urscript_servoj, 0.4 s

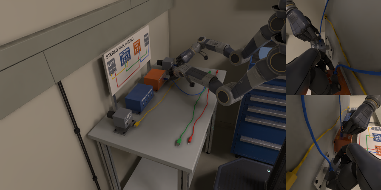R joints 29 42 3 47 57 -77 -147, 652 -342 51, 76 0 -65, -1 100 0, 11, tips 17 29 107, 18 65 108, 7 44 73, -10 40 64, -21 39 59. L joints -29 42 -4 44 25 -29 -90, 651 -153 39, 77 0 -64, 0 100 0, 6, tips 19 -31 105, 18 -59 107, 7 -43 67, -10 -41 59, -22 -39 54. Torso joints 651. Base. Camera 206 966 736, 42 -72 -56, -89 -45 -9
servoj([0.5073, 0.7359, 0.0471, 0.8125, 0.9870, -1.3491, -2.5664]) # right
rq_move(226) # right
set_thumb([0.017, 0.029, 0.107]) # right
set_index([0.018, 0.065, 0.108]) # right
set_middle([0.007, 0.044, 0.073]) # right
set_ring([-0.010, 0.040, 0.064]) # right
set_little([-0.021, 0.039, 0.059]) # right
servoj([-0.5055, 0.7327, -0.0750, 0.7749, 0.4369, -0.5129, -1.5627]) # left
rq_move(240) # left
set_thumb([0.019, -0.031, 0.105]) # left
set_index([0.018, -0.059, 0.107]) # left
set_middle([0.007, -0.043, 0.067]) # left
set_ring([-0.010, -0.041, 0.059]) # left
set_little([-0.022, -0.039, 0.054]) # left
set_torso([0.651])
set_base([0.000, 0.000, 0.0000])

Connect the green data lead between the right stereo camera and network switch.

servoj([0.5412, 0.6394, 0.0467, 1.0625, 0.9743, -1.4669, -2.4558]) # right
rq_move(229) # right
set_thumb([0.017, 0.030, 0.107]) # right
set_index([0.018, 0.064, 0.108]) # right
set_middle([0.007, 0.044, 0.074]) # right
set_ring([-0.010, 0.040, 0.066]) # right
servoj([-0.5426, 0.6284, -0.0650, 1.0391, 0.2887, -0.6530, -1.4003]) # left
rq_move(229) # left
set_thumb([0.018, -0.029, 0.106]) # left
set_index([0.017, -0.064, 0.108]) # left
set_middle([0.007, -0.044, 0.074]) # left
set_ring([-0.010, -0.039, 0.063]) # left
set_little([-0.021, -0.039, 0.058]) # left
set_base([-0.001, 0.000, -0.0009])
